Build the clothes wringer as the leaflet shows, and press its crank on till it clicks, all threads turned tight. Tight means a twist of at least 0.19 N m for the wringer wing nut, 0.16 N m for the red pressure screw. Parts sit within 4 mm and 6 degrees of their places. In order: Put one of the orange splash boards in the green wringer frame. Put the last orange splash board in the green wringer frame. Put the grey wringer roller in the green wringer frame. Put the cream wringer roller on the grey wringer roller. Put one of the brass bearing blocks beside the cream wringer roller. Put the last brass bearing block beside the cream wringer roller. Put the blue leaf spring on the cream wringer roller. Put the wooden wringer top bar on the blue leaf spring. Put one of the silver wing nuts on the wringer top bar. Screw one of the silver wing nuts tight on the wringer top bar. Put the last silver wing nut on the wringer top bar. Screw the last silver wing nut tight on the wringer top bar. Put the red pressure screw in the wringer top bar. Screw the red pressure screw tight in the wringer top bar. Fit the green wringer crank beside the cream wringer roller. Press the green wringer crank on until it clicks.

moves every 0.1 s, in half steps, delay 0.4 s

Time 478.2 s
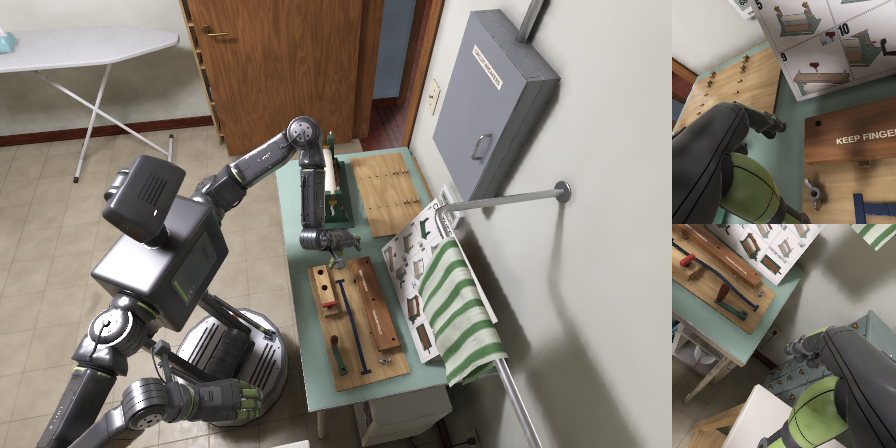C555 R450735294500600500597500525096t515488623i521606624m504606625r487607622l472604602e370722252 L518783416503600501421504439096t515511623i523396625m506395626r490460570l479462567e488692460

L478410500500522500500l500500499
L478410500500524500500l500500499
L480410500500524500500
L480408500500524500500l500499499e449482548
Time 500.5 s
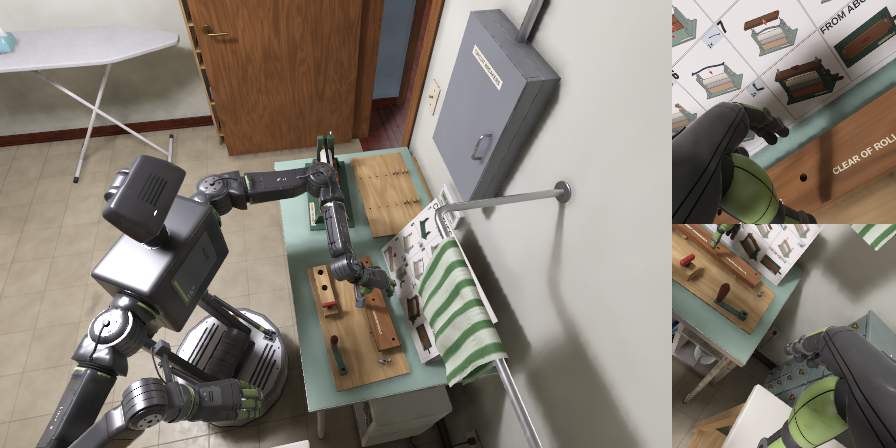C555 R450735294500600500597500525096t515488623i521606624m504606625r487607622l472604602e370722252 L541788382500600499402499478081t515501625i524405626m506405626r490460566l478461560e498729451

L497514501
L499536502
L499550502
L499548502
L499536502
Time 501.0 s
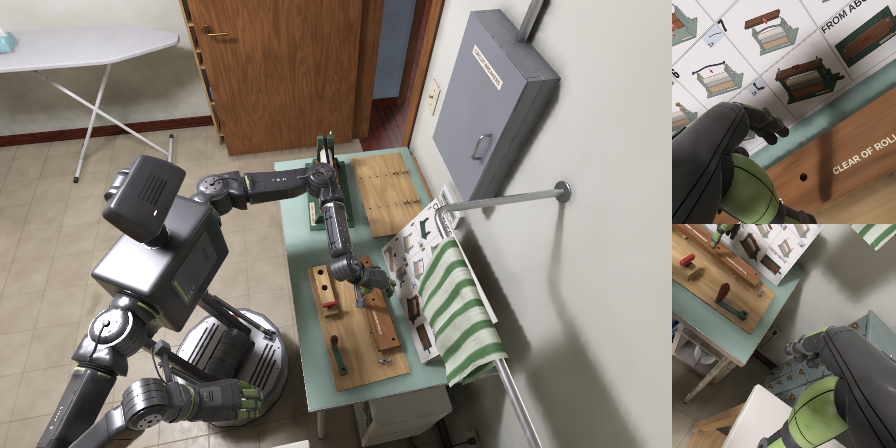C555 R450735294500600500597500525096t515488623i521606624m504606625r487607622l472604602e370722252 L541788382499600500403499477081t515501625i524405626m506405626r490460566l478461560e498729451

L497516501
hold
hold
Lt500496500i500504500m500505500
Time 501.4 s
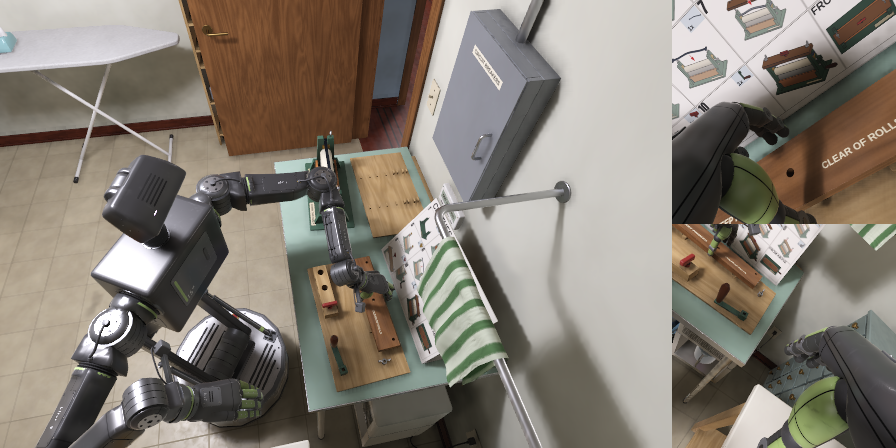C555 R450735294500600500597500525096t515488623i521606624m504606625r487607622l472604602e370722252 L541797382499600500403499477081t515501625i524405626m506405626r490460566l478461560e498734450

hold
Lt500496500i500504500m500505500
Lt500496500i500504500m500505500
Lt500496500i500504500m500505500
